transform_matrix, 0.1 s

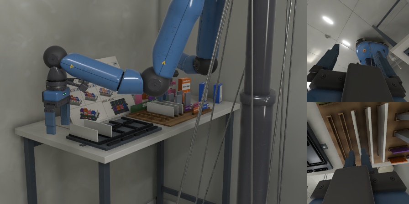R 338 -457 91, 0 1 -100, -41 -91 -1, 19. L 494 327 176, 0 0 -100, 0 -100 0, 94. Base. Camera -177 1686 640, 24 -94 -25, -97 -25 0
right matrix: 0.912 -0.410 0.002 0.338 -0.410 -0.912 0.006 -0.457 -0.001 -0.006 -1.000 0.091; gripper: 0.019
left matrix: 1.000 0.000 0.003 0.494 0.000 -1.000 0.001 0.327 0.003 -0.001 -1.000 0.176; gripper: 0.094
base: 0.000 0.000 0.000

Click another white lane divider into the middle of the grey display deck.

right matrix: 0.912 -0.411 -0.004 0.337 -0.411 -0.912 0.000 -0.461 -0.004 0.002 -1.000 0.081
left matrix: 1.000 0.000 0.003 0.495 0.000 -1.000 0.001 0.328 0.003 -0.001 -1.000 0.175
